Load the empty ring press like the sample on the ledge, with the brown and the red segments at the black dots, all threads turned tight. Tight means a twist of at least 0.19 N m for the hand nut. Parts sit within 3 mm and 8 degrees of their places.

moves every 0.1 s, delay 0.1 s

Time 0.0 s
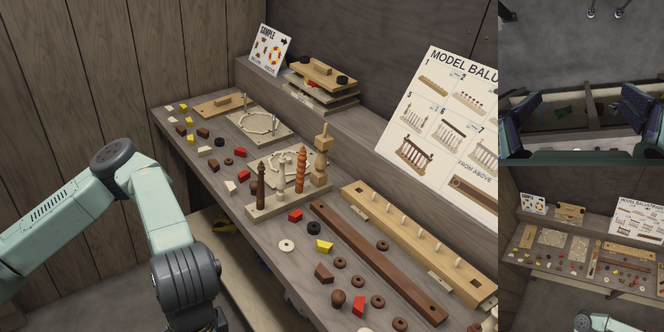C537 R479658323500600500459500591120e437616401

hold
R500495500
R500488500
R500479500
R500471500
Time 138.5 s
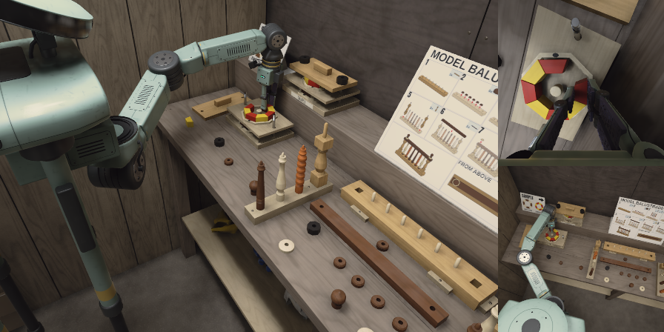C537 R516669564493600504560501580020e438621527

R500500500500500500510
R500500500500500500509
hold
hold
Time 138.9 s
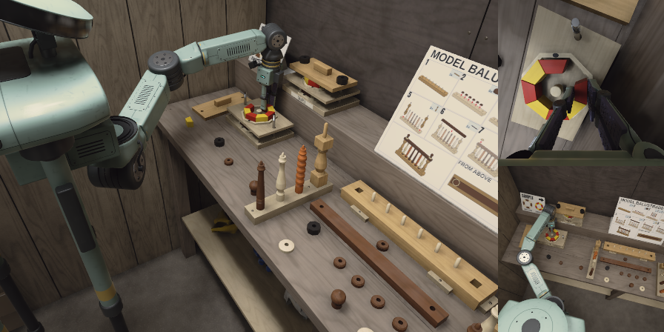C537 R516669564493600504560501580026e438621527

R500496500
R499488500
R494483500500502500506
R484483499500504500500
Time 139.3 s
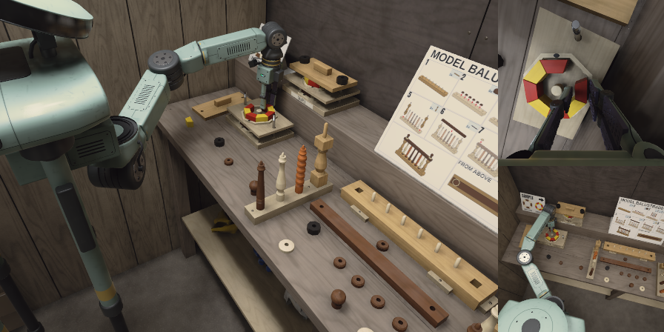C537 R516666564493600504560501580029e438620527

R472488498500506500500
R460494497500508500500
R451500497500510500500
R446505498500511500500
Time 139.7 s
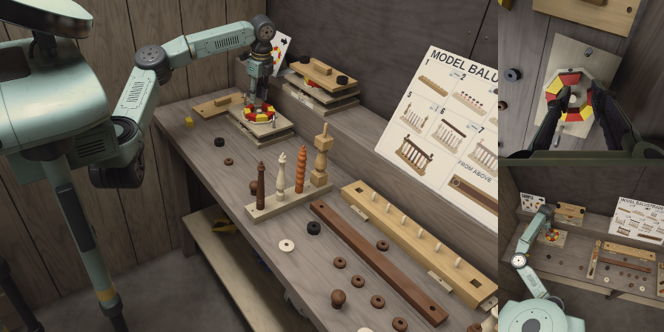C537 R505661564494600506567500575035e426617528

R443508499499512500500
R443511499499512500500
R444513499499512500500
R443514499499513500500
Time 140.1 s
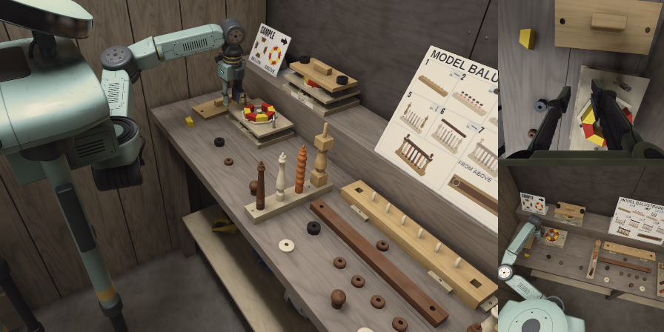C537 R481664563495600507578499562035e401618527

R445514499500512501500
R447514500500511501500e453514484
R454512500499510501500
R463510500499509500500
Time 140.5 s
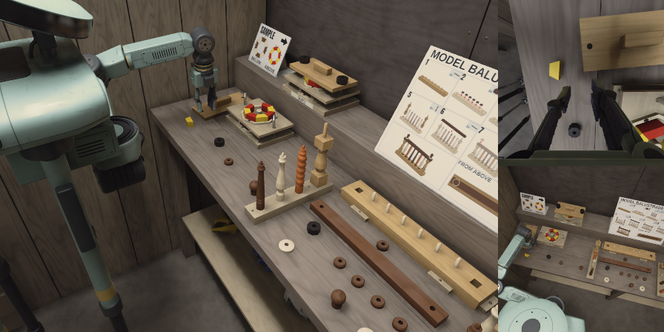C537 R458670562496600508588499548035e379622521

R473507500500506500500
R482504500500504501500
R491502499
hold
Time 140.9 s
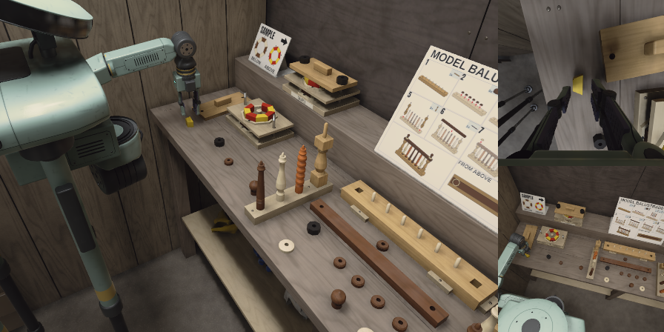C537 R446673562497600508592499539035e368626516

hold
R500500501
hold
R500504500
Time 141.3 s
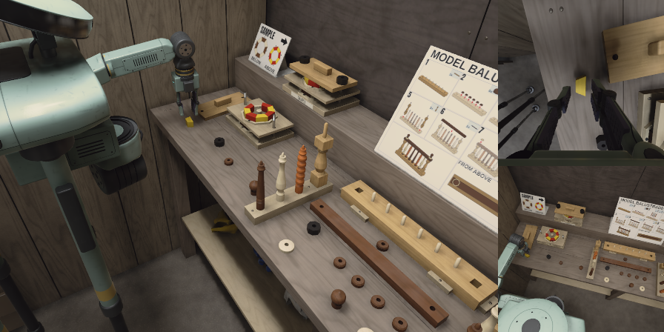C537 R445674562497600508592500538035e368626515

R499511500500501500500
R499517501
R499517501500501500500
R500514500
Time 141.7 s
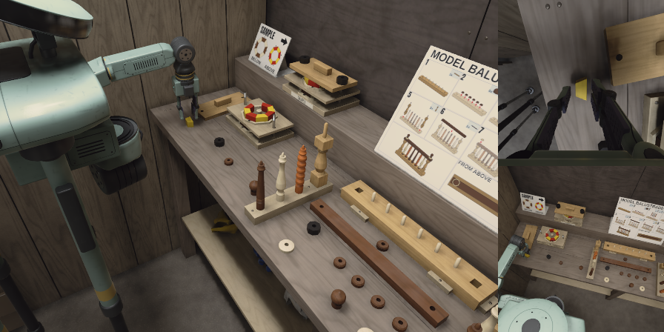C537 R444679563496600508593500538035e367628515

R500510499
R500507500500500500465
hold
R500502500
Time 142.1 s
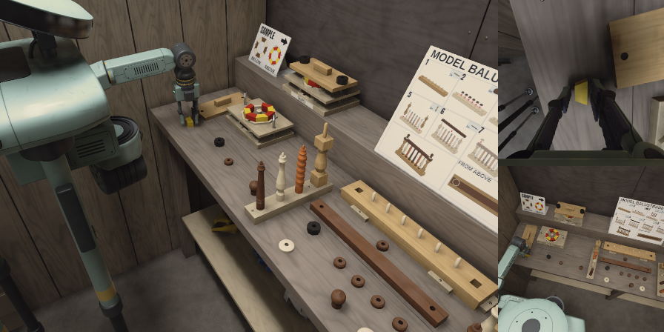C537 R444683563497600508593500537031e367630516

hold
hold
hold
hold
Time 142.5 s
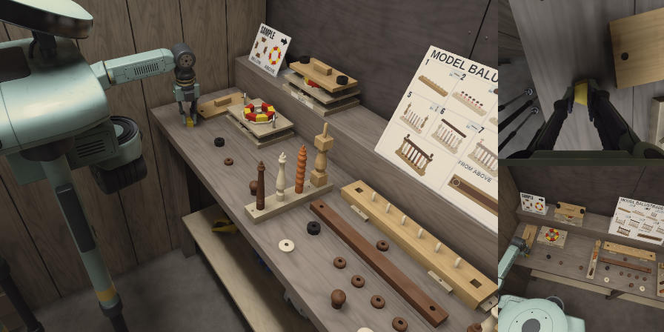C537 R445683562497600508593500537020e367630516

R500493500
R501485500500499500500
R508478501500495500500
R517477501499490500500
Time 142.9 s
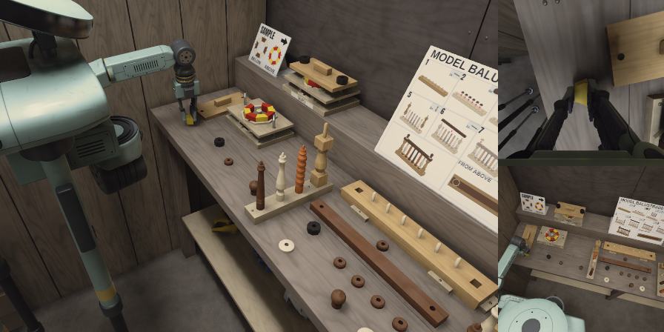C537 R445679563497600508592500538020e367629516

R529478502499483499500
R539480503499476499500
R547482503500471500500
R551484503500469500500
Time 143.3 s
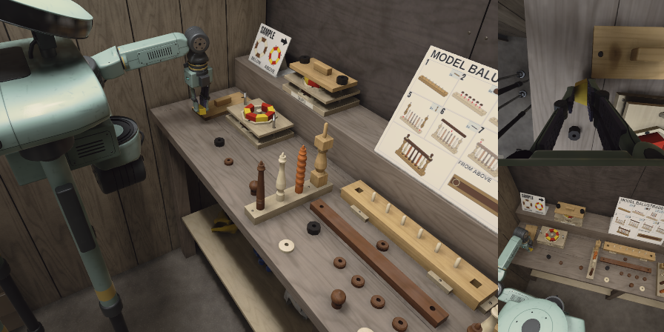C537 R459669564496600505577500563020e378622520

R552485504500469500500e552489514
R552485504500468500500e553492511
R553487504501467500500
R552489504501468500500
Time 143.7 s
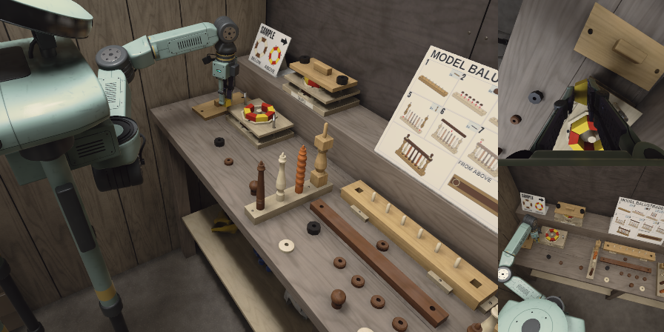C537 R481663565493600502541501591020e401617526

R549491504501471500500
R542495503501475500500
R535499503501479500500
R526502503501484500500
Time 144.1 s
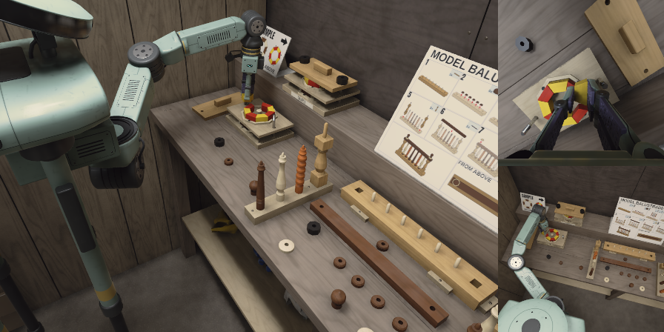C537 R499660566492600499504501600020e424614527

R518503503501490500500
R511502502501494500500
R505501501501497500500
hold
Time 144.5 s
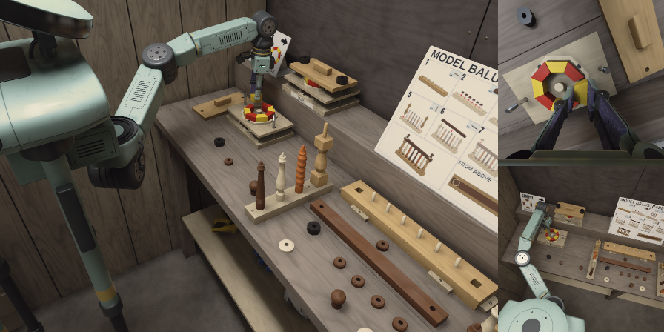C537 R508660568492600499486500599020e434615526

hold
hold
R499503500499500500500
R499507500498500501500
R499511500
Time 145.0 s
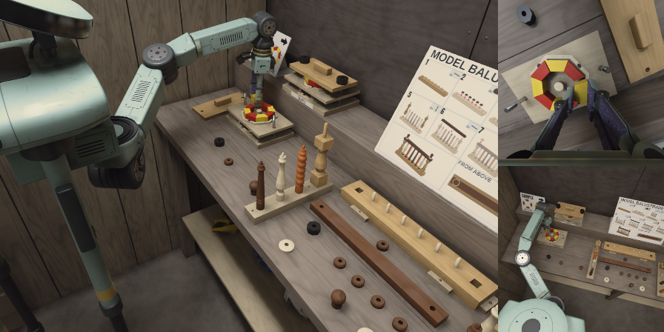C537 R507661568492600498486500599020e434615526

R500513500
R500512499
R500510498
R500507499
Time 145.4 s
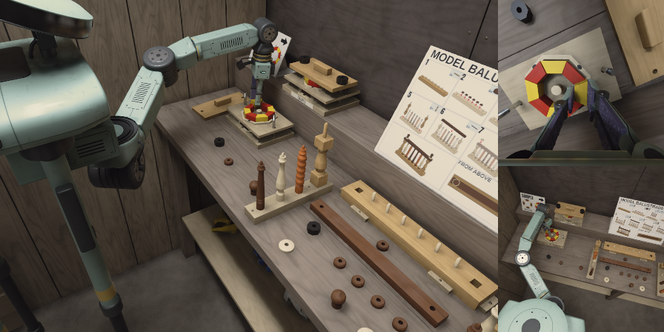C537 R507666567491600497486501599020e434618527

R500506500
R500505500
R500504500
R500503500
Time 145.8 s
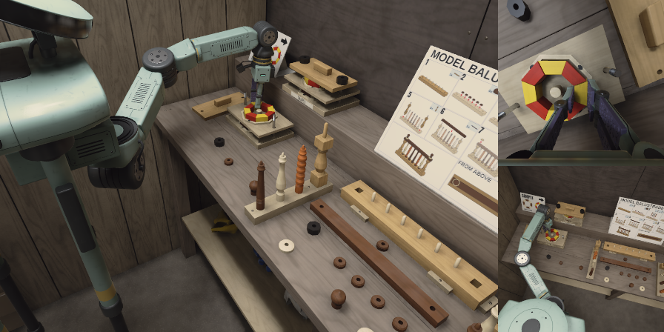C537 R508669567491600497486501599020e433619527

hold
hold
R500500500500500500510
R500500500500500500509
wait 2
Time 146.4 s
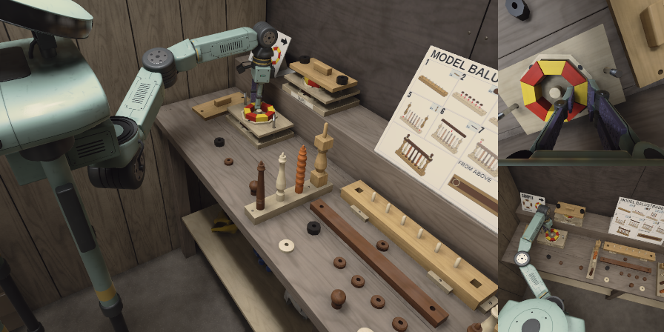C537 R508669567491600497486501599020e433619528

hold
hold
R500499500
R500492500500501500500
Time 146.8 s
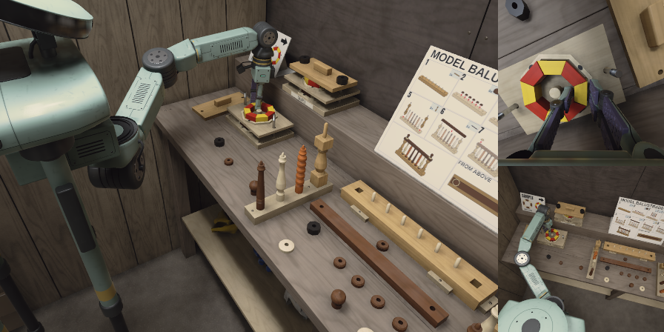C537 R507669567491600497486501599029e433619528

R500483501500503500507
R498477506499514499500
R495476511498526499500
R491481515497535498500
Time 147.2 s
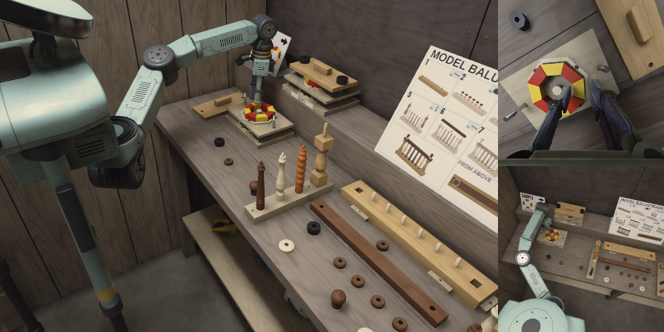C537 R507663568491600498495502600034e434617527

R487488517497538498500
R482494519498540498500
R479497519498541498500
R479501520498541498500
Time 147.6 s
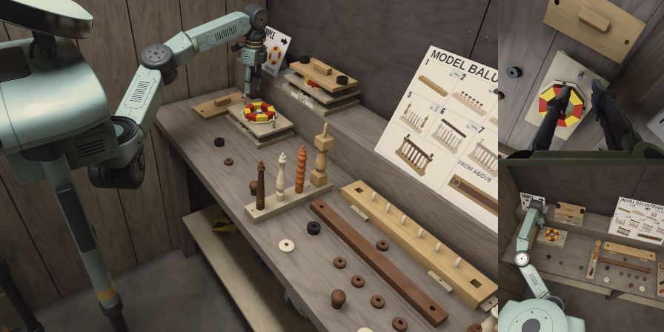C537 R501657576493600498554505584036e433616527

R480505521498541498500
R481509520498541498500
R481510519499541498500
R481512516499541498500
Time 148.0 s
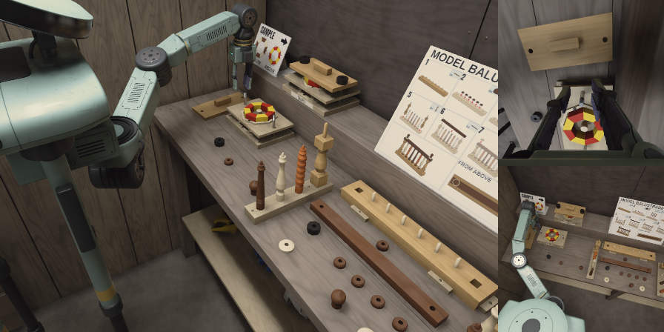C537 R492659585495600498592505539036e429618528

R482512514499541498500
R482513512499540498500
R481514512500541498500
R481513512500541498500
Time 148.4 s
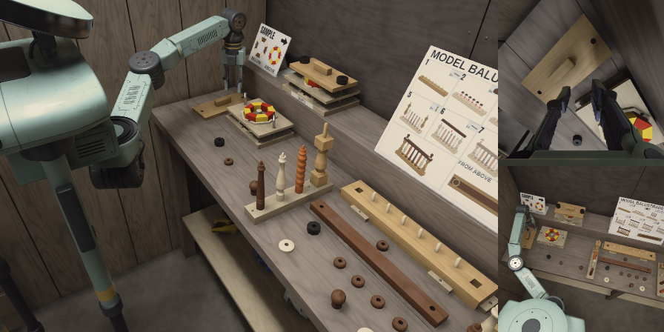C537 R484665590498600499598502480036e423622530

R481513512500541499500
R483513511500538499500
R486510509500532499500
R490507506500524499500
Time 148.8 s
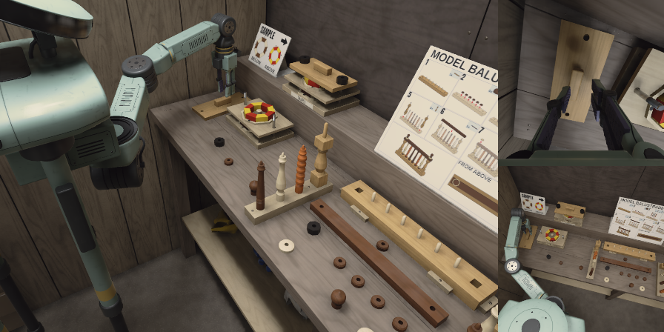C537 R477670595499600500572500430036e417626531

R494505504500514499500
R497502501500507500500
R499500500
hold
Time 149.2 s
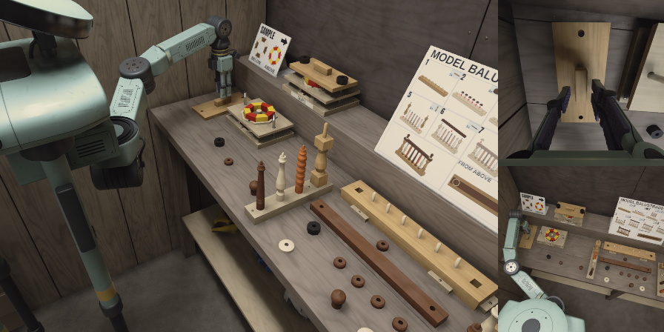C537 R474672596500600500557500418036e414627531

hold
R500507500
R500514500
R500518501
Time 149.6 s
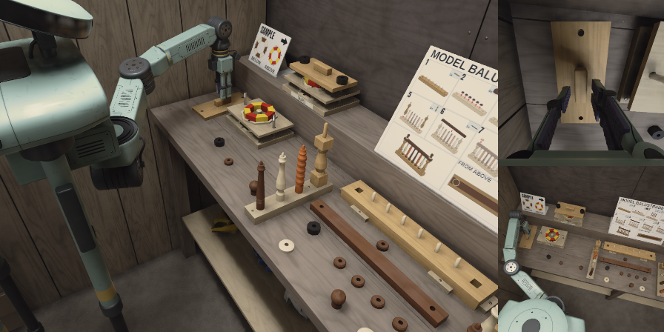C537 R474674596500600500557500418036e414628531

R500517500
R499513500
R499508500501499499464
R500505500
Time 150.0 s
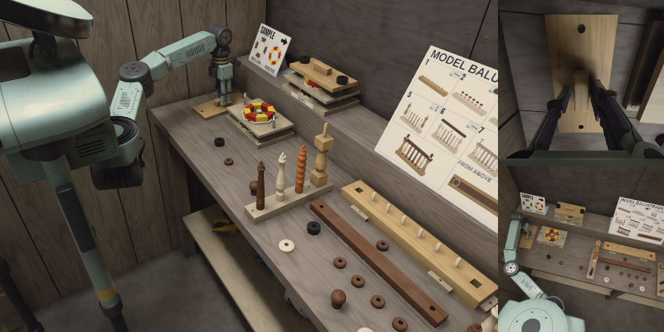C537 R474680597500600500557500418036e413631532

R501503500500500500500
R501501500
hold
hold
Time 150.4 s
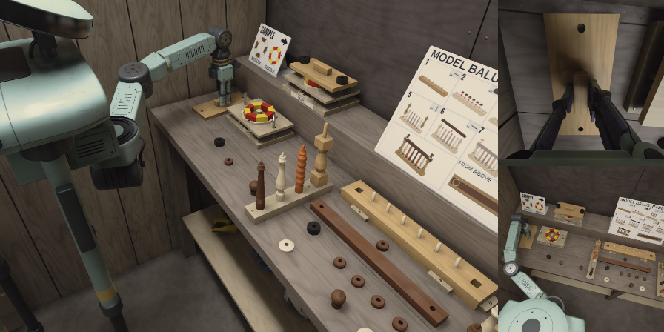C537 R474681597500600500558500418024e412632532

hold
hold
R500493500
R500484499
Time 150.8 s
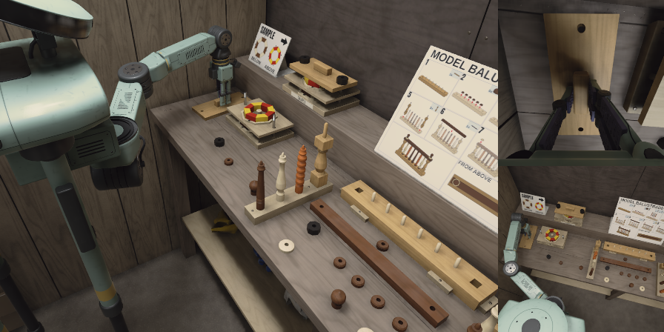C537 R474681597500600500558500418024e412632532

R501472495500496500500
R503464490500490500500
R505460481500482500500
R507460472500474500500
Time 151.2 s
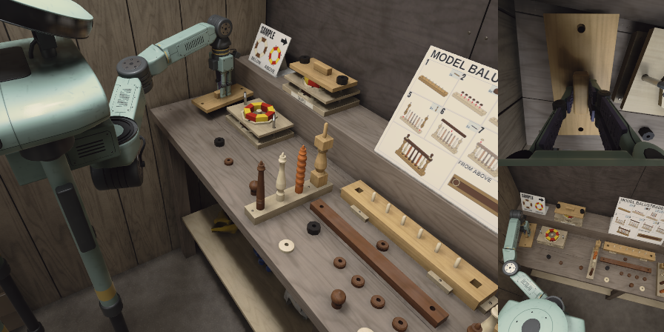C537 R475671594500600500563500423023e413626531

R509462465500468500500
R511465462500465500500
R516474463499465500500e498486495
R522482465499465500500
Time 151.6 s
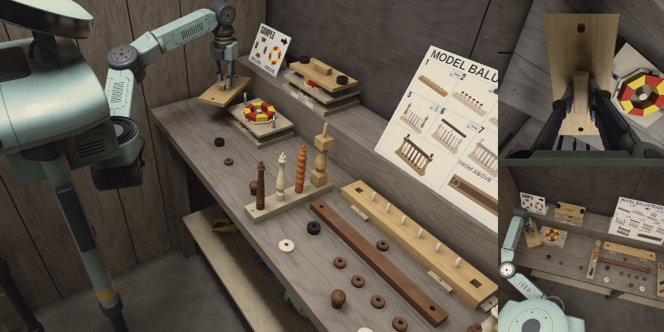C537 R479654579500600501593501463023e409617528

R528491465499464500500
R531496464499465500500
R531499465499467499500
R529500468500470499500
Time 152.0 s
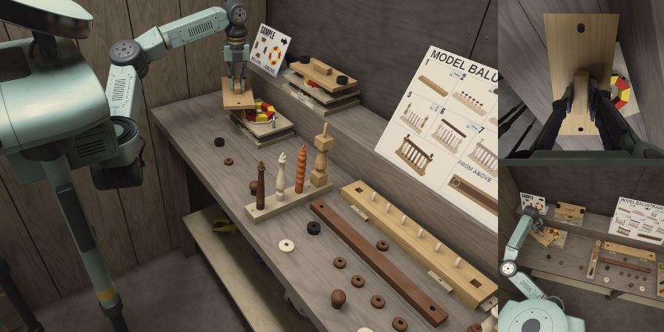C537 R491650564500600500599500514023e412613526

R523500475500476500500
R518499480500481500500
R512499487500487499500
R506499492500492499500
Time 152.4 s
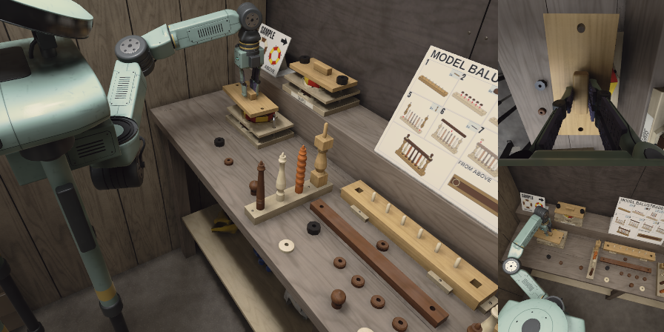C537 R501651554500600501589500546023e417609525

R503499496499496500500
hold
hold
hold
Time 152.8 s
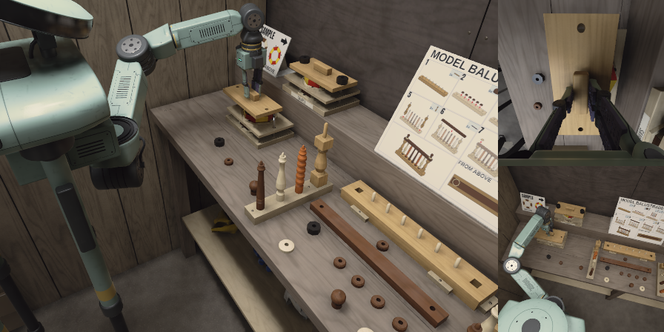C537 R502651552500600500586500550023e418609525

R505501504
R511502507
R514504509
R513503508501500500500
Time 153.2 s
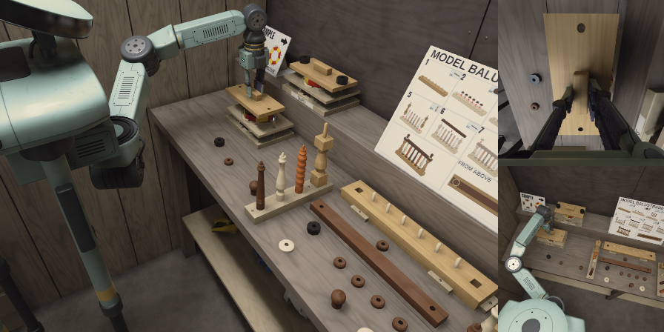C537 R505652554500600500586500550023e421609525

R509503506
R506504504
R503504502
R501503500
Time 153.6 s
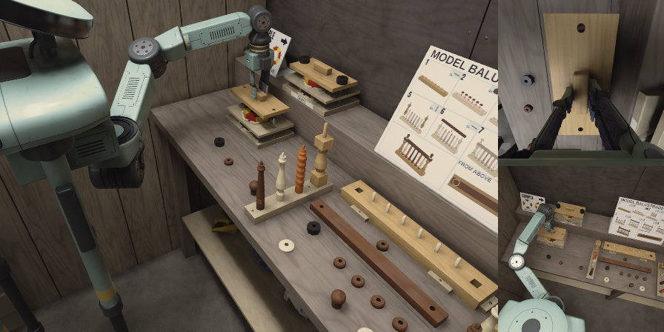C537 R509654557500600500586500550023e426611525

R500502499
R500503500
R500504500
R500504500
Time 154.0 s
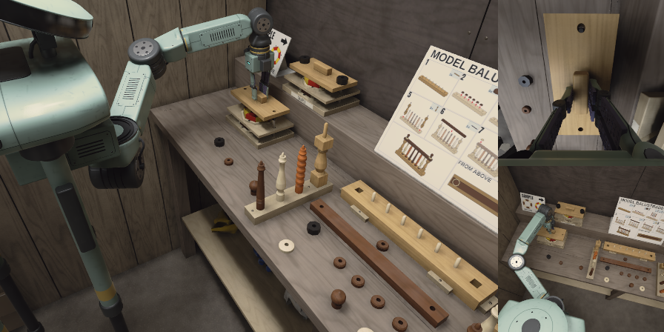C537 R509655556500600500586500550023e425611526

hold
hold
hold
R500504500
R500508500
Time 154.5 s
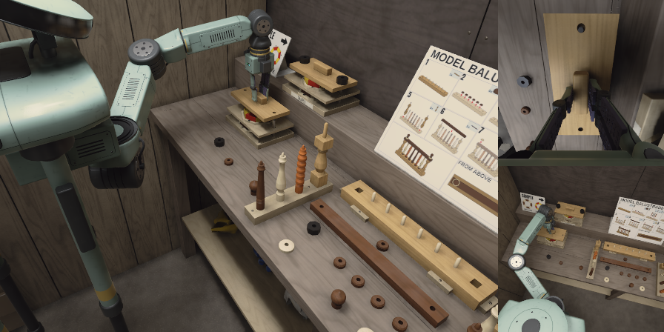C537 R509656556500600501586500550023e425612526

R499510500
R499509500
R500507500
R500504500
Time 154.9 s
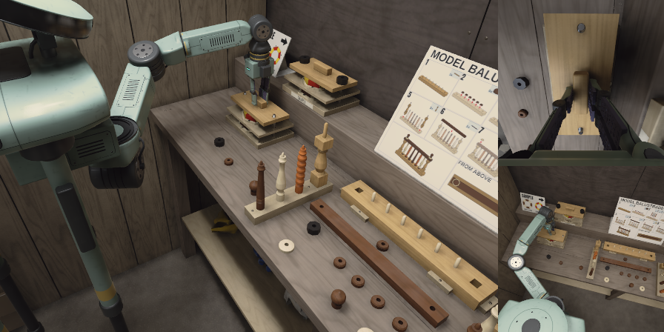C537 R509660556500600500586500550023e424614527

R500501500
hold
hold
R500500500500500500510
R500500500500500500506
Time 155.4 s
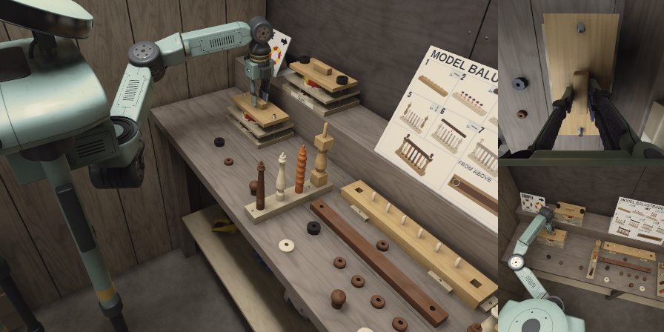C537 R509661556500600500586500550024e424614527

hold
hold
R500496500
R499487499
